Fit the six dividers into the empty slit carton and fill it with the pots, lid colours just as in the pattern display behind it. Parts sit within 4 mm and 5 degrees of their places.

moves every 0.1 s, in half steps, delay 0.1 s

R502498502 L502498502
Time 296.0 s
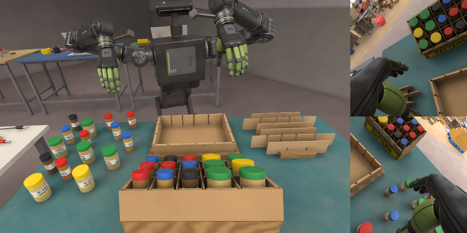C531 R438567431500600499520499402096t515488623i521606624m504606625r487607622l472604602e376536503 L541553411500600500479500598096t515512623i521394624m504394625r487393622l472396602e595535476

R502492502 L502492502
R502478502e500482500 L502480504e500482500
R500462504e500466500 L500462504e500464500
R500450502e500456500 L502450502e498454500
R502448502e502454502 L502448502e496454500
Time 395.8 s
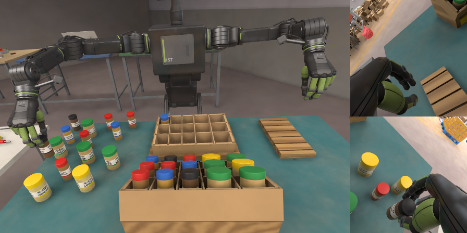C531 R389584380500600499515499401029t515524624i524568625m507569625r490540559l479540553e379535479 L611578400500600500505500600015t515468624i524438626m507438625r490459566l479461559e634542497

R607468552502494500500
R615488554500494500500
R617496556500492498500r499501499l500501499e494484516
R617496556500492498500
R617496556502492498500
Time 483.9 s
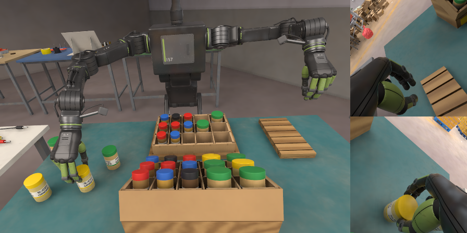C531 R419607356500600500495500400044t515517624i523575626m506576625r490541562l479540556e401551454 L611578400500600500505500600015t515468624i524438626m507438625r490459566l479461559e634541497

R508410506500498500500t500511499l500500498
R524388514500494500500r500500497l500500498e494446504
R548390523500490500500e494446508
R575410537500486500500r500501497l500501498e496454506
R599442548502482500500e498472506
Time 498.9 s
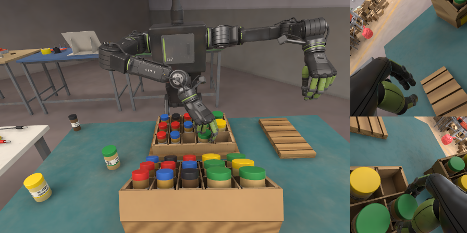C531 R521609395499600499567500426055t516512625i524582626m506581625r490541559l478540552e435544441 L611578400500600500505500600015t515468624i524438626m507438625r490459566l479461559e634541497

R494460502t499501500r500500503l501498504
R476450498500502500500r500500502l501499503
R446460493500504500500r500500502
R412480485500508500500r500500502
R386490480502510500500r500500502l500500502e418494525
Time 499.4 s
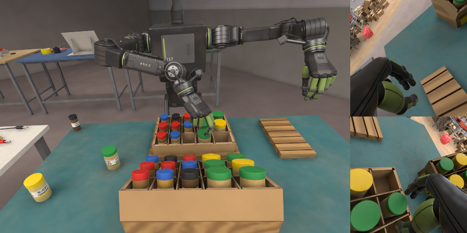C531 R510600393499600499564500423054t515512625i524582626m506581625r490541563l479539557e425539443 L611578400500600500505500600015t515468624i524438626m507438625r490459566l479461559e634541497

R372496476502510500500r500500502e413494533
R368498476500510500500r500500502e417496537
R368500478500512500500
R368498478500512500500
R370498478502512500500
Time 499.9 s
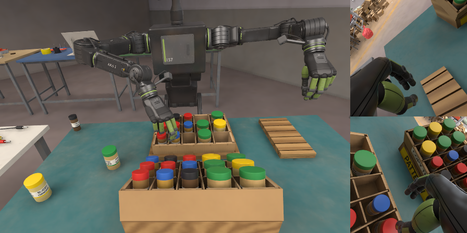C531 R475600386499600500556500417054t515512625i524582626m506581625r490541566l479538559e402540454 L611578400500600500505500600015t515468624i524438626m507438625r490459566l479461559e634541497

R368498476500510500500e443508543
R370500476500510500500e453504539
R372500478500512500500e459508537
R388500482500510500500e469508531
R414502487500508500500
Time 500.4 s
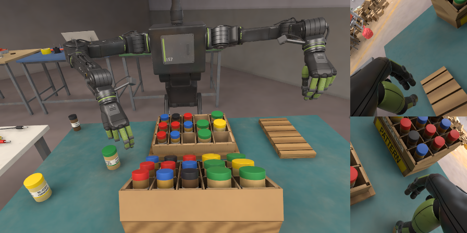C531 R444600380500600500548500412054t515512625i524582626m506581625r490541566l479538559e389542465 L611578400500600500505500600015t515468624i524438626m507438625r490459566l479461559e634541497

R446502491
R476500496500502500500
hold
hold
hold
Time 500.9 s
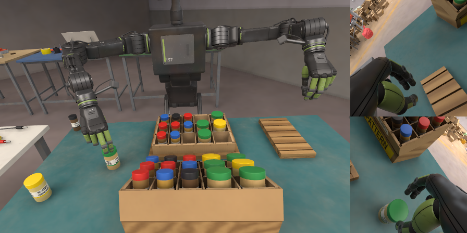C531 R434601378500600500545500411054t515512625i524582626m506581625r490541566l479538559e388543466 L611578400500600500505500600015t515468624i524438626m507438625r490459566l479461559e634541497

R500516504t500498500i500502500m500502500
R500534506
R500540504
R500534502
R498520502
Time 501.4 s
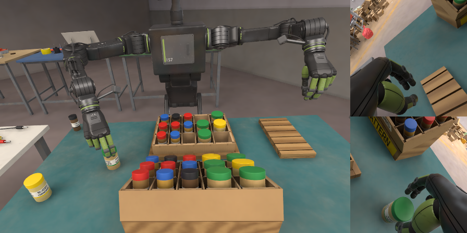C531 R435609379500600500546500411057t515511625i524583626m507583625r490541566l479538559e388546466 L611578400500600500505500600015t515468624i524438626m507438625r490459566l479461559e634541497

hold
hold
Rt500505500i500495500m500495500
R500498502
Ri500495500m500495500
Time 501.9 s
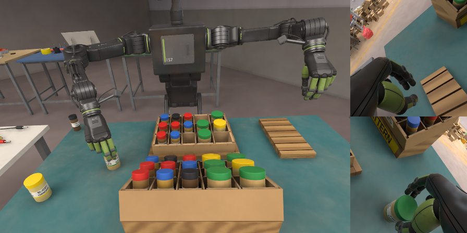C531 R435609379500600500545500411050t515514625i524579626m507579625r490541566l479538559e388547466 L611578400500600500505500600015t515468624i524438626m507438625r490459566l479461559e634541497

Rt500504500i500495500m500495500
Rt500504500i500495500m500495500
Rt500499500i500495500m500499500
Rt500503500i500499500
Rt501508499i499498499m500498499r500500498l500501499
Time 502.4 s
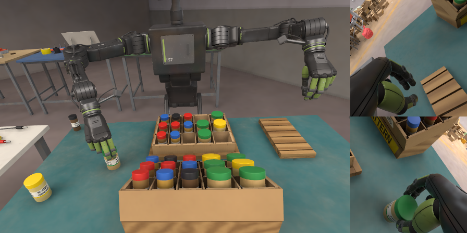C531 R435609379500600500545500411046t515515625i524576626m506576625r490541565l478539559e388547466 L611578400500600500505500600015t515468624i524438626m507438625r490459566l479461559e634541497

Rt501514498i499496499m500495499r500500497l501500497
Rt501512498l501501497
R498492502t501512498i500493499m500493499r500500497
R500464502r500500497l501501498
R504428502l500500498
R518396504500498500500r500500497l500500498e504454498
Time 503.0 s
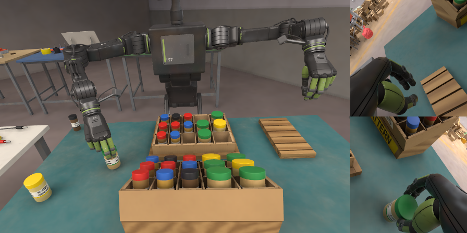C531 R435602379500600500546500411044t515517624i524576625m507575625r490541561l479540555e388544466 L611578400500600500505500600015t515468624i524438626m507438625r490459566l479461559e634541497

R536386507e512446492
R568398511500496500500r500501497l500501498e522452484
R596424516500492500500e534460473
R616454518500490500500
R626478520500490500500r500501498l500501499
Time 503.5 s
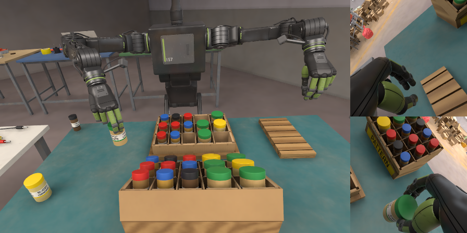C531 R456580382500600500550500414044t515517624i524575625m507575625r490541558l478541552e394532461 L611578400500600500505500600015t515468624i524438626m507438625r490459566l479461559e634541497

R628492522500490500500
R628496522500492500500e567482457
R628498522500492498500e575482457
R628496522500490498500e581486459
R628496522498490500500e585490463
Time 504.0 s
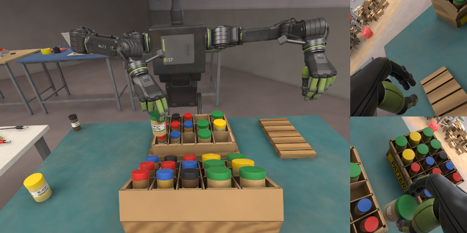C531 R488579387500600500557500418044t515517624i524575625m507575625r490542556l478541551e413528450 L611578400500600500505500600015t515468624i524438626m507438625r490459566l479461559e634541497

R628498522498490500500e595494464
R628498522500490498500e600496470
R626498522500490498500e604500476
R620496520498492498500e602500484
R608500520498492500500
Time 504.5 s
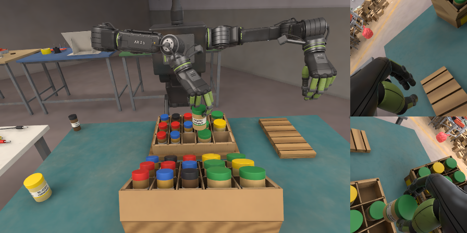C531 R523579392500600500564501423044t515517624i524575625m507575625r490542556l478541551e440527442 L611578400500600500505500600015t515468624i524438626m507438625r490459566l479461559e634541497

R578518515
R544540509500496498500e544538491
R516552504e514550492
R502554502e504546494
R498534504
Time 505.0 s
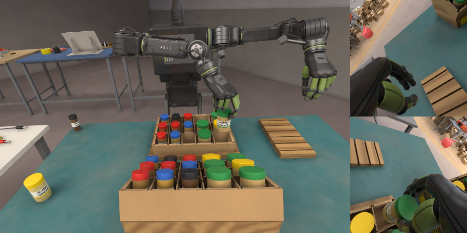C531 R538590394500600501567500426044t515517624i524575625m507575625r490542556l478541551e450536440 L611578400500600500505500600015t515468624i524438626m507438625r490459566l479461559e634541497

R498510504
hold
hold
hold
hold
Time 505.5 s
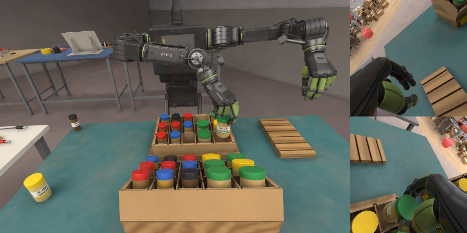C531 R538592394500600500567500426044t515517624i524575625m507575625r490542556l478541551e450537440 L611578400500600500505500600015t515468624i524438626m507438625r490459566l479461559e634541497

R496496502
R496496502
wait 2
R498522504496500502500
R498548504494500504500e508542496
R498562506496500504500e506560496
